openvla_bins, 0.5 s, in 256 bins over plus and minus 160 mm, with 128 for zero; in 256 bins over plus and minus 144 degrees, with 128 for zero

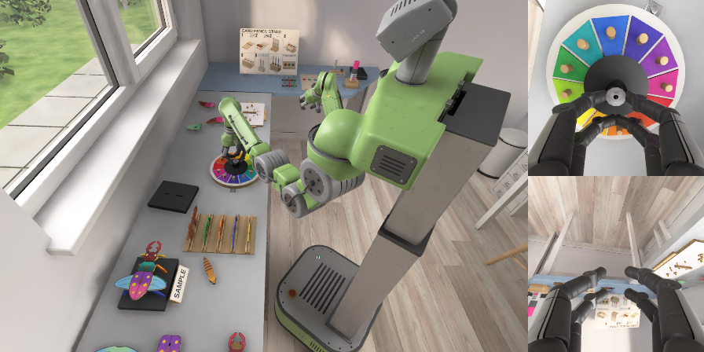R 225 -370 1377, -16 11 98, -97 14 -17, 25, tips 18 -21 146, 18 20 146, -18 20 146, -18 -20 147. L -134 -79 1202, -2 72 70, -93 25 -28, 19, tips 19 17 146, 18 -18 146, -18 -5 142, -18 5 142. Base. Camera 840, 2 -72 -70

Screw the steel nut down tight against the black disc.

128 128 128 128 128 128 51 128 128 128 128 128 128 128 128 128 128 128 128 142 130 126 127 166 165 9 128 129 129 129 127 129 128 127 129 128 128 128 128 128 128
